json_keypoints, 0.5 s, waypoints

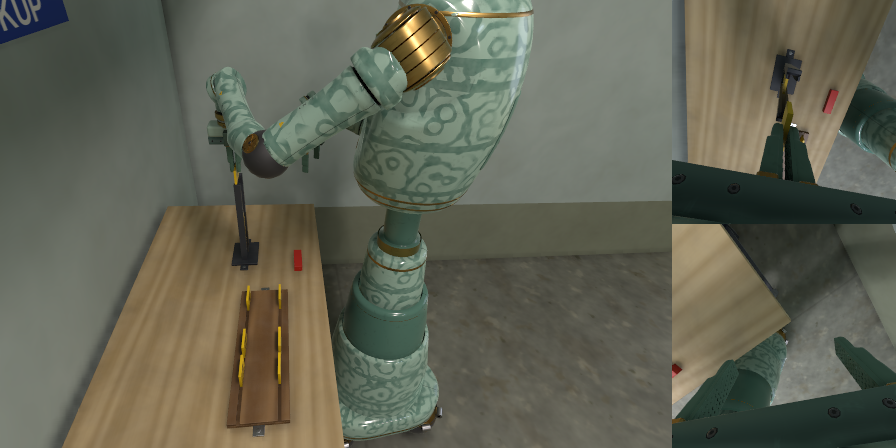R 374 -293 946, 0 0 -100, 0 -100 0, 110. L 456 87 1089, -1 0 -100, -92 -39 0, 5. Base. Camera -42 914 1574, 20 -79 -58, -96 -28 5
{"right": {"points": [373.7, -293.3, 1065.6, 373.7, -228.3, 945.6, 373.7, -358.3, 945.6]}, "left": {"points": [456.7, 87.1, 1209.4, 444.7, 82.6, 1089.4, 467.5, 92.2, 1089.3]}, "base": [0.0, 0.0, 0.000]}

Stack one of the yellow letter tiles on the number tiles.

{"right": {"points": [373.4, -293.1, 1065.7, 373.4, -228.1, 945.7, 373.4, -358.1, 945.7]}, "left": {"points": [468.2, 62.4, 1205.5, 459.5, 58.1, 1085.4, 477.9, 65.9, 1085.5]}, "base": [0.1, -0.1, 0.000]}
